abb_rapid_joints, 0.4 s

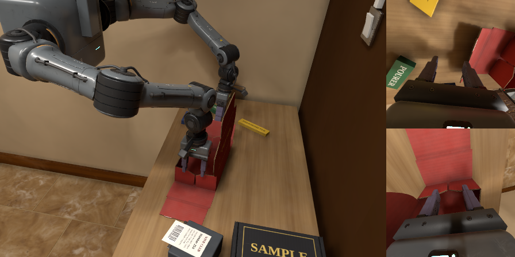R joints 90 27 -112 90 -69 1 69, 499 -153 82, -2 0 -100, -99 10 2, 55. L joints 90 37 -120 76 -56 18 -55, 542 262 49, -7 -20 -98, -11 -97 20, 59. Torso joints 459. Base. Camera 614 -931 797, -13 81 -57, 98 19 4
T_ROB_R: MoveAbsJ [90.5,27.1,-111.8,90.2,-68.8,1.3,69.1], vmax, fine, tool0;
T_ROB_R: g_MoveTo 54.6;
T_ROB_L: MoveAbsJ [89.7,36.5,-119.9,76.0,-55.8,17.9,-54.6], vmax, fine, tool0;
T_ROB_L: g_MoveTo 59.4;
Set_torso [459.0];
Set_base [0.0,0.0,0.0];

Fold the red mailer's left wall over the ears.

T_ROB_R: MoveAbsJ [89.4,27.2,-112.3,90.5,-67.2,-0.8,69.7], vmax, fine, tool0;
T_ROB_R: g_MoveTo 53.6;
T_ROB_L: MoveAbsJ [86.0,37.1,-115.5,77.5,-50.7,21.0,-53.6], vmax, fine, tool0;
T_ROB_L: g_MoveTo 62.1;
Set_torso [457.8];
